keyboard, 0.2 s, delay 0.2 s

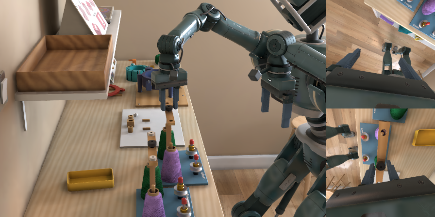R 18 592 1536, 0 100 0, -93 0 -37, 33. L 314 529 1295, 0 100 0, -27 0 96, 110. Base. Camera 830, 0 36 93, 100 0 0

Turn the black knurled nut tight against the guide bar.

R> q23
